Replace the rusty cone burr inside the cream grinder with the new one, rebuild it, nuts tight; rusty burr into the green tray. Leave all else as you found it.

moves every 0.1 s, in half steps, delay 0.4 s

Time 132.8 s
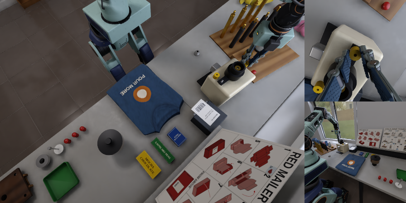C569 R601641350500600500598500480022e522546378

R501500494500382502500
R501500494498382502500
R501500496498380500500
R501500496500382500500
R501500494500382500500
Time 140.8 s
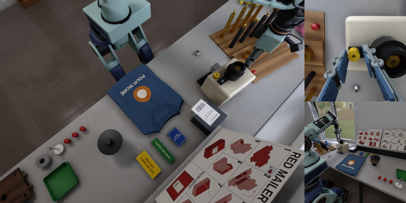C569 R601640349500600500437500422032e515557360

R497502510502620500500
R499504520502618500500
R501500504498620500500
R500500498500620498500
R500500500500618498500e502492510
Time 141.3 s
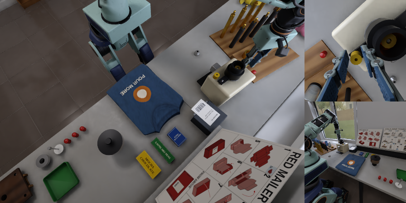C569 R601640347501600499400501493031e515553363

R500498502500616500500
R500500500502620500500
R500500500500620498500
R500500502500620498500
R500498502500620500500
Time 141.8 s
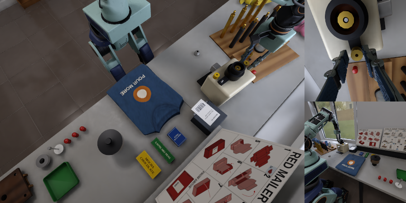C569 R601640349500600500449500586032e517550368

R502500500500620500500
R500502500500618500500
R500500500500620498500
R500500502500618498500
R500500502500616500500
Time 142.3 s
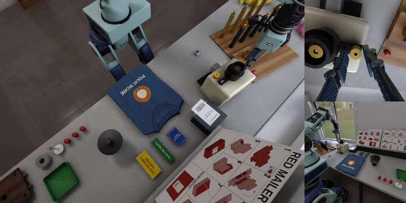C569 R601640349500600500556500583032e519548373

R500500500500618500500e508498515
R500500500500618500500
R500500500500612500500
R502500502500570500500
hold
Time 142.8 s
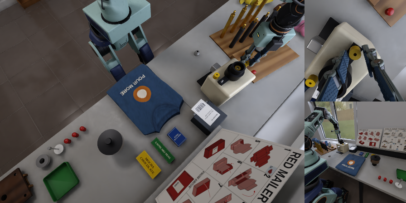C569 R601640349500600500599500486032e522546379

hold
hold
R500500500500500500478
hold
hold
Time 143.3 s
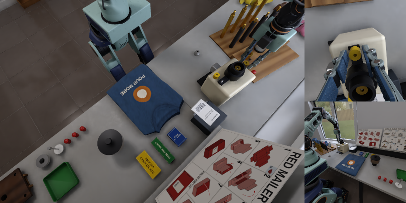C569 R601640349500600500563500422032e523546382

hold
hold
hold
R500500498500492500500
R500500498500450500500
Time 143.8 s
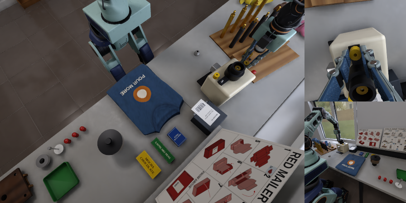C569 R601640349499600500562501422023e523546382

R500500498500406500500
R500500498500386500500
R500500498500382500500
R500500498500382500500
R501500496500380500500e486504472
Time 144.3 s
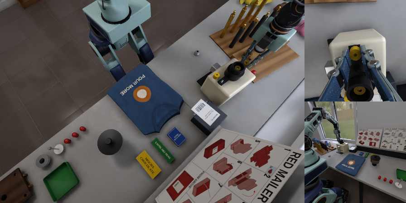C569 R601640349499600500574501433023e523546381

R501500496500380500500
R500500498500380500500
R500500498500380500500
R498500498500382502500
R499500496500384502500
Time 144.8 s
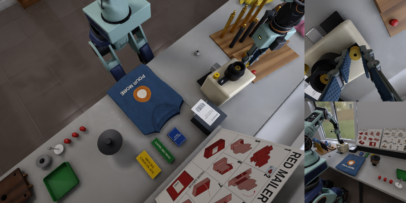C569 R601640350500600500594500535023e521547376

R499500496500382502500
R499500496498382502500
R499500496498382502500e491514478
R499500494498380502500
R499500494500382500500
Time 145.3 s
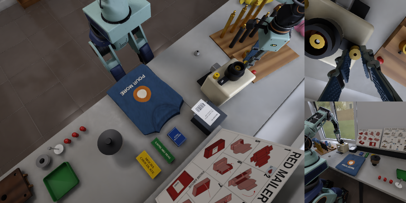C569 R601640350500600500509500600022e518548370

R499500494500384500500
R499500494498380502500
R499500494498380502500
R499500492500380502500
R499500492500384500500e495518481
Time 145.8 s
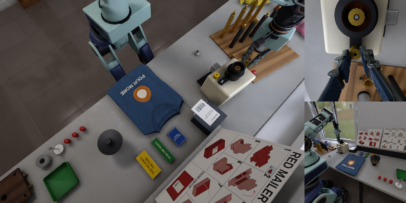C569 R601640350500600501415500552022e516552365

R499500492498390500510e493516481
R499500492498432500500
R499500494498476500500
R500500500500496500500
R500500502500508500500
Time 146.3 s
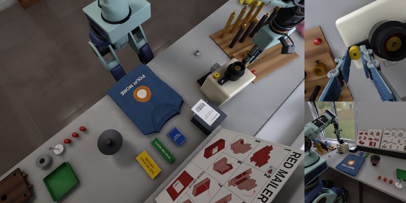C569 R601640350500600501416500445022e515555361

R500500502500550500500
R500500502500594500500
R502500500500616498500
R500500502500618498500
R497504510502618500500
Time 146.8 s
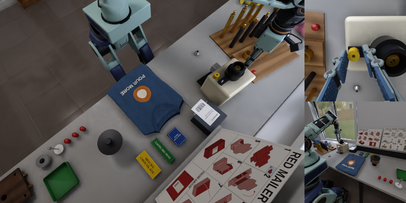C569 R601640349500600500436500423032e515556360

R499504520502618500500
R502500502500622500500e504490515
R500500498500618498500
R500500500500618498500
R500498502500620500500
